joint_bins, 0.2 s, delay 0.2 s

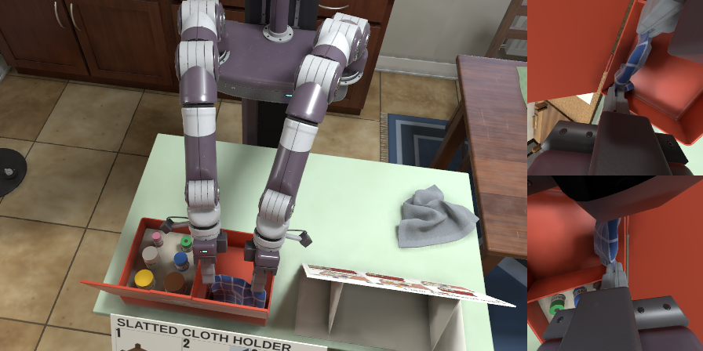R joints -11 55 17 62 1 19 -88, 663 -68 138, 45 9 -89, 88 13 46, 3. L joints -13 59 10 64 0 19 -67, 665 48 135, 44 -10 -89, -89 -19 -42, 3. Torso joints 770. Base. Camera 1080 90 1155, -58 -6 -81, -14 99 3

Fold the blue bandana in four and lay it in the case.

127 136 127 126 131 141 138 15 127 135 128 126 129 140 118 14 128 128 128 128
